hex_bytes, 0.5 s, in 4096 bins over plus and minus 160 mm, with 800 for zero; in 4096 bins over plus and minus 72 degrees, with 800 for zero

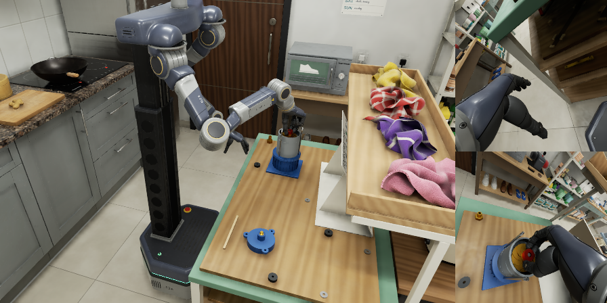R 267 653 1216, 0 100 -1, 76 1 65, 25, tips 14 27 125, 24 67 125, 6 66 125, -9 40 61, -21 39 55. L 63 986 1572, 0 100 0, -100 0 1, 96, tips 15 12 123, 21 -106 124, 4 -106 125, -13 -107 122, -28 -104 102. Base. Camera 1655, 1 53 85, 100 -2 0

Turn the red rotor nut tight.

7FE8088017FC80129AEB680F84C8017FF7C18018007C58027F47FF83E7F78008467FD7FD802800800800000800800800800800800800800800800800800800800800800800800
